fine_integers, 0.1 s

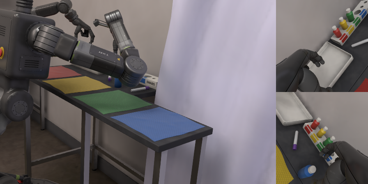R 481 -98 146, 1 0 -100, 91 42 1, 62, tips 15 8 125, 24 85 126, 6 85 125, -10 40 66, -21 39 60. L 502 263 171, 0 -1 -100, -94 35 0, 62, tips 15 -8 124, 23 -85 126, 6 -86 125, -10 -40 66, -22 -39 59. Base. Camera -506 -1336 445, 65 71 -28, 75 -66 7
48146,-9789,14553,16956,26374,87,6228,1522,782,12458,2372,8489,12578,588,8530,12549,-986,3998,6581,-2119,3880,5952,50230,26329,17088,17865,-25797,94,6230,1464,-792,12409,2350,-8492,12554,632,-8554,12531,-1021,-4042,6567,-2171,-3940,5943,0,0,0

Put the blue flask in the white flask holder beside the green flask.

48046,-9862,14240,16904,26522,8,6235,1530,771,12458,2370,8505,12578,585,8545,12551,-993,4025,6530,-2090,3874,5960,50277,26358,17050,17871,-25806,83,6220,1473,-817,12409,2351,-8508,12554,629,-8557,12527,-1027,-4104,6578,-2115,-3953,5874,-2,-4,-3
